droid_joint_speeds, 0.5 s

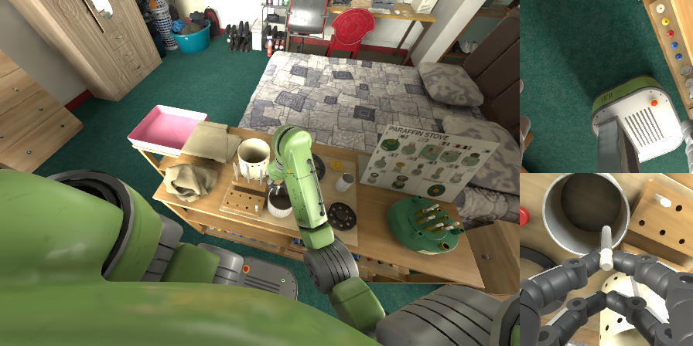R joints -35 -17 73 70 104 165 23, 424 36 219, 13 7 -99, -43 90 1, 4, tips 18 -9 146, 18 11 146, -18 5 145, -18 -6 145. L joints 90 -32 61 76 49 -133 109, 83 527 59, 0 0 -100, 87 -50 0, 126, tips 18 74 147, 18 -74 147, -18 -74 147, -18 74 147. Torso joints 752. Base. Camera 98 19 784, 51 14 -85, 26 -97 0

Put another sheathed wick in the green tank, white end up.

[0.76, -0.13, 0.41, -0.29, 0.11, -0.01, -0.52, 1.00, 0.000, 0.000, 0.000, 0.000, 0.000, 0.000, 0.000, 0.000, 0.000, 0.000, 0.000, 0.000, 0.00, 0.00, 0.00, 0.00, 0.00, 0.00, 0.00, 0.00, 0.000, 0.000, 0.000, 0.000, 0.000, 0.000, 0.000, 0.000, 0.000, 0.000, 0.000, 0.000, 0.000, 0.000, 0.000, 0.000]
